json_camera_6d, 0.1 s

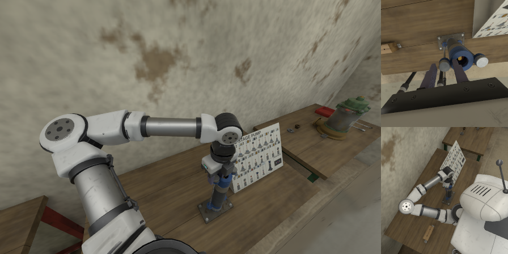R 92 181 459, 0 79 61, 85 -32 42, 39. Base. Camera 736, 0 -79 -61
{"arm": {"position": [0.092, 0.181, 0.459], "rotation": [-0.531, -0.518, 0.671, 0.847, -0.324, 0.421], "gripper": 0.039}, "base": [0.000, 0.000, 0.000]}

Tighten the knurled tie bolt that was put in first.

{"arm": {"position": [0.092, 0.181, 0.459], "rotation": [-0.867, -0.305, 0.394, 0.499, -0.530, 0.686], "gripper": 0.000}, "base": [0.000, 0.000, 0.000]}
